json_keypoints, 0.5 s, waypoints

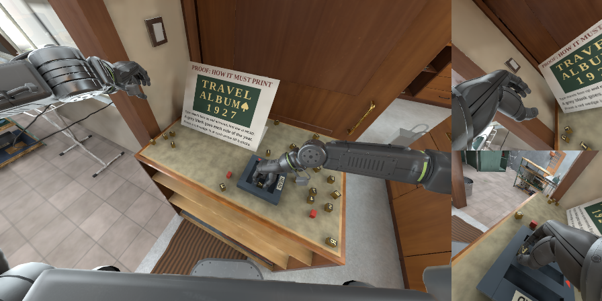R 393 -109 50, -22 12 -97, 38 93 3, 9, tips 13 25 104, 13 54 105, 5 38 53, -9 36 47, -18 35 43. L 544 262 316, 47 -1 -88, -88 0 -47, 31, tips 13 -18 104, 18 -61 105, 3 -61 105, -10 -62 102, -23 -64 92. Base. Camera 131 4 538, 65 3 -76, 5 -100 0
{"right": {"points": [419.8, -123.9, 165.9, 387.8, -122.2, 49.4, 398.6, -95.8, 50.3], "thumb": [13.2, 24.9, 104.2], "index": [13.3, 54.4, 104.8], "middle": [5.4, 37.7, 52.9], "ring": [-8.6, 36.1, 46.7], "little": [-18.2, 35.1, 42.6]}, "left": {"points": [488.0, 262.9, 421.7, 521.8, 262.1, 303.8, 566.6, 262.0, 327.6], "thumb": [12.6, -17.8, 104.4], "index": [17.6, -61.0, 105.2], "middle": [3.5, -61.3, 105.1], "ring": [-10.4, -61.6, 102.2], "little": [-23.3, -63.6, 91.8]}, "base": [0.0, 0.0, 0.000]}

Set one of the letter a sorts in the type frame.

{"right": {"points": [419.8, -123.8, 165.3, 386.8, -124.5, 48.7, 399.5, -93.3, 49.8], "thumb": [13.1, 21.5, 104.2], "index": [12.8, 58.4, 105.0], "ring": [-8.8, 36.3, 46.4], "little": [-17.9, 35.1, 42.6]}, "left": {"points": [487.8, 262.9, 421.8, 521.6, 262.1, 303.9, 566.6, 262.1, 327.7], "thumb": [12.8, -17.9, 104.5], "index": [17.6, -61.9, 105.4], "middle": [3.5, -60.6, 105.3], "ring": [-10.4, -62.1, 102.3], "little": [-23.3, -63.9, 91.9]}, "base": [0.2, -0.1, 0.001]}
